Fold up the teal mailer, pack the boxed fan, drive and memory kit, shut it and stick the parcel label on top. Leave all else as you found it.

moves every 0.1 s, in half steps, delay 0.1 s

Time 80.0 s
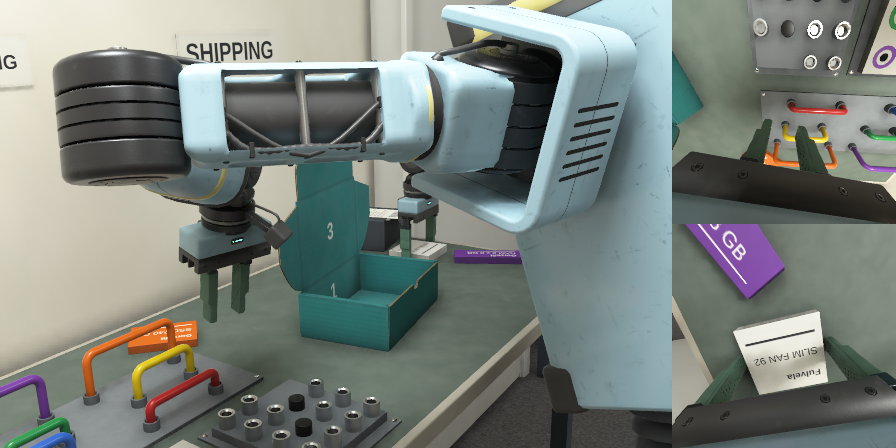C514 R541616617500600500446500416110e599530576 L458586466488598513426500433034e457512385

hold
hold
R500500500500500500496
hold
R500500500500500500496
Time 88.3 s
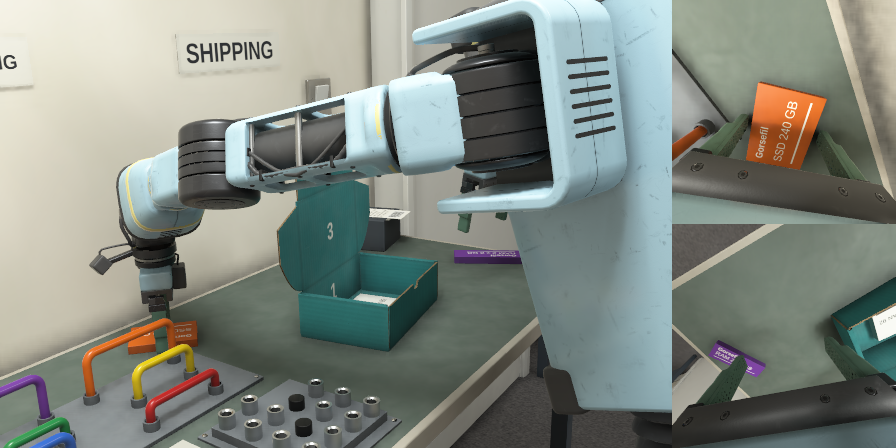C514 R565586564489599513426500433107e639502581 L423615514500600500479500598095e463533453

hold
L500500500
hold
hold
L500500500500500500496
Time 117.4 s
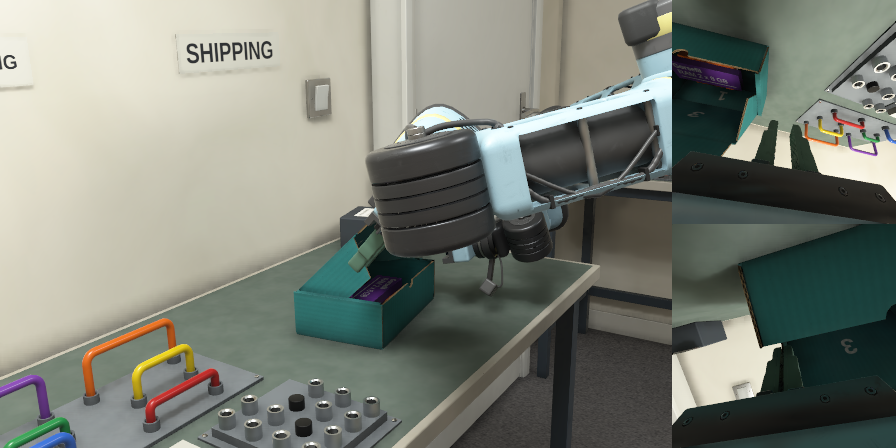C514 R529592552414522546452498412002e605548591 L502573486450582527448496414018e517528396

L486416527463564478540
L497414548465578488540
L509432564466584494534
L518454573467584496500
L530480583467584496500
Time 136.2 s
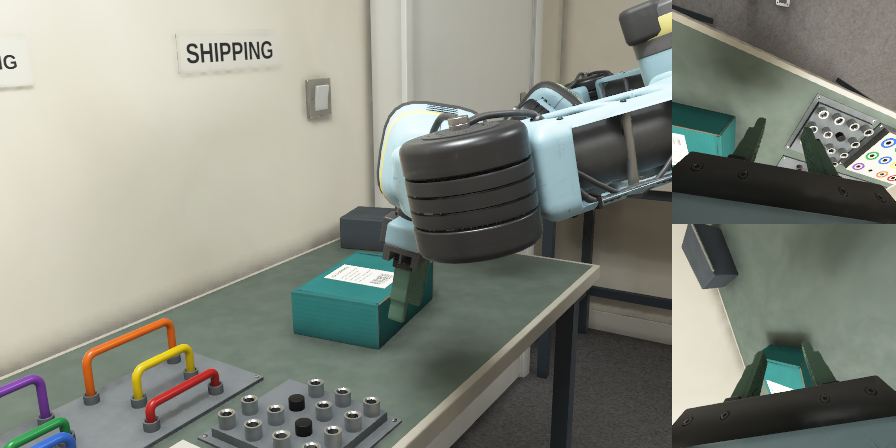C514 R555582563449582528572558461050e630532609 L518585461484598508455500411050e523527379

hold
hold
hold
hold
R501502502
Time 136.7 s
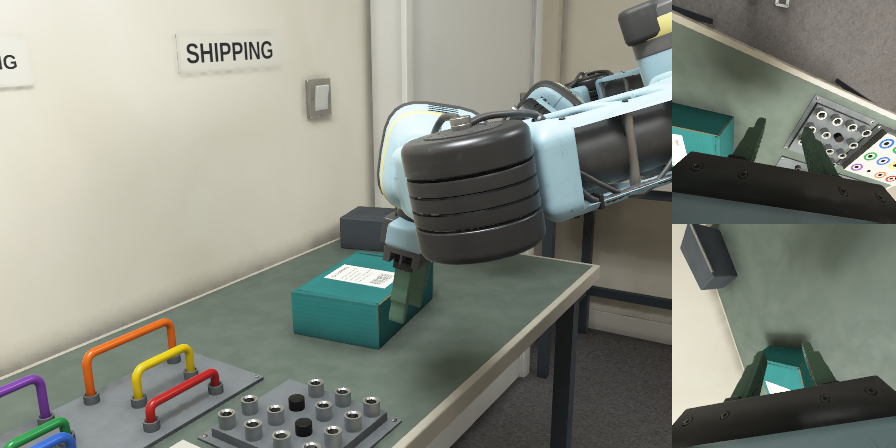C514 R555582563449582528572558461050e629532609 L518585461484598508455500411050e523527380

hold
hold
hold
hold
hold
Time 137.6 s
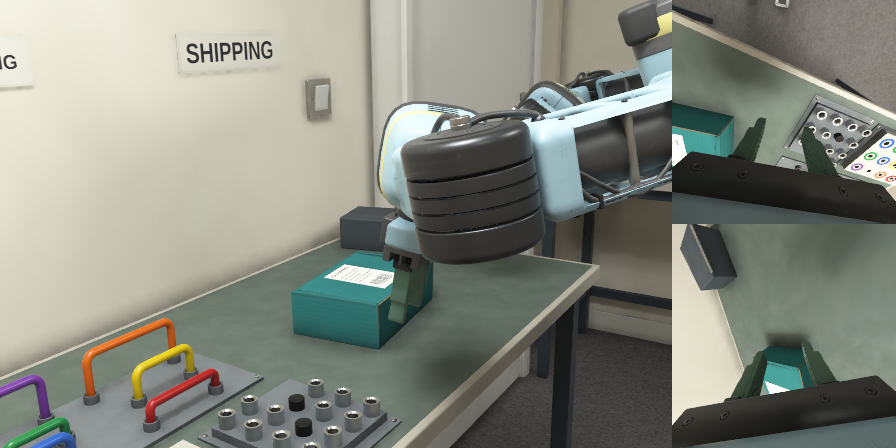C514 R555582563450582528572558461050e630532609 L518585461484598508455500411050e523527380

done
